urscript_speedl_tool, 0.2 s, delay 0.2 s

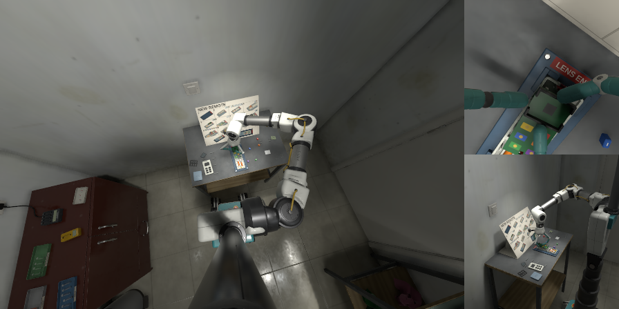R 8 1047 437, 0 100 -1, 95 0 31, 36, tips 0 -22 166, 23 11 167, -23 11 167. Base. Camera 1073, 0 93 36, 100 0 0

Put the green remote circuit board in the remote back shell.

speedl(in_tool([0.000, -0.003, 0.001, 0.03, -0.01, 0.03]), a=5)
rq_move(224)
set_thumb([0.000, 0.000, 0.000])
set_index([0.000, 0.000, 0.000])
set_middle([0.000, 0.000, 0.000])
set_base([0.000, 0.000, 0.00])
